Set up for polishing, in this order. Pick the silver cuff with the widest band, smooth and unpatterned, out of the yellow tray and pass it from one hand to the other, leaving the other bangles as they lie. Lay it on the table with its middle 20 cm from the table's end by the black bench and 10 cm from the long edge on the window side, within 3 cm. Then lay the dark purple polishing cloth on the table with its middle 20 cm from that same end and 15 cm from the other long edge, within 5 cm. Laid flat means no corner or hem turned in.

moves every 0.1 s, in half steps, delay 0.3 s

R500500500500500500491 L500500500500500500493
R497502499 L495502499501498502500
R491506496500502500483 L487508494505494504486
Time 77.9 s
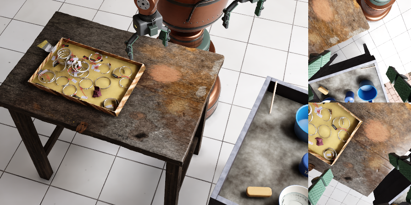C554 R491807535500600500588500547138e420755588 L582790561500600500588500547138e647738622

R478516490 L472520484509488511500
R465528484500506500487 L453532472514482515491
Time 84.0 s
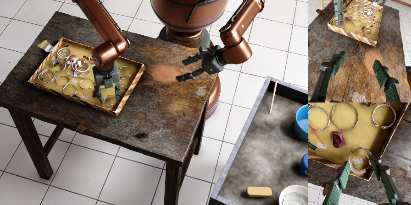C554 R451854515499600503596500527053e419755589 L527827529431568525531497595076e599779598

hold
hold
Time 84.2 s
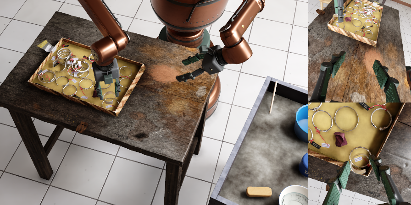C554 R451848515499600504596500527053e419752591 L527827529431568525531497595076e599779598

hold
hold
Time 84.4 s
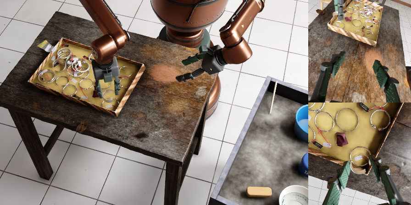C554 R451847515499600504596500527053e419751591 L527827529431568525531497595076e599779598

R513498506499504498500
R531498512501510497500
R561496524500518496500
R589494535501526495500
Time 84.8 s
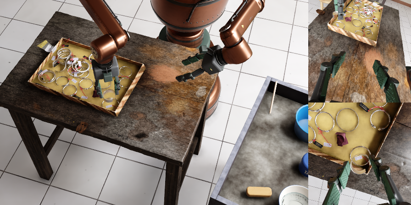C554 R451846515499600504596500527053e419751591 L527827529431568525531497595076e599779598

R611494545502534492500
R624494551502538492500
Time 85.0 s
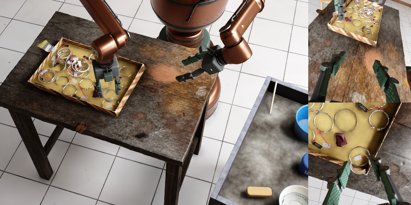C554 R452846516500600504597499525053e419751592 L527827529431568525531497595076e599779598

R630494552503542489500
R634492552503542489500
